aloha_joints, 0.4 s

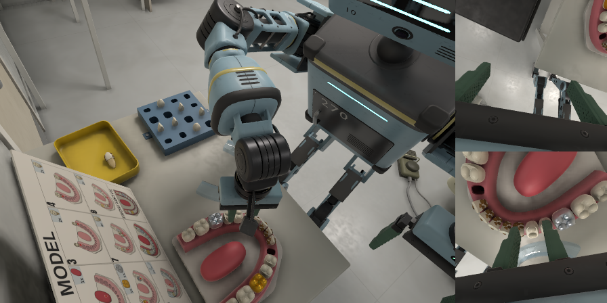R joints 141 7 -108 76 -67 79 12, 549 5 95, 2 2 -100, 79 -61 0, 32. L joints 155 52 -100 106 -65 101 -126, 462 273 224, 0 0 -100, 0 -100 0, 110. Torso joints 356. Base. Camera 788 126 644, -48 -38 -79, -73 67 12
[2.709, 0.916, -1.750, 1.843, -1.138, 1.764, -2.205, 1.00, 2.454, 0.117, -1.881, 1.334, -1.178, 1.384, 0.215, 0.29, 0.356, 0.000, 0.000, 0.000]

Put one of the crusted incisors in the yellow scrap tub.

[2.709, 0.916, -1.750, 1.843, -1.138, 1.764, -2.204, 1.00, 2.431, -0.085, -1.846, 1.193, -1.157, 1.422, 0.266, 0.29, 0.356, 0.000, 0.000, 0.000]
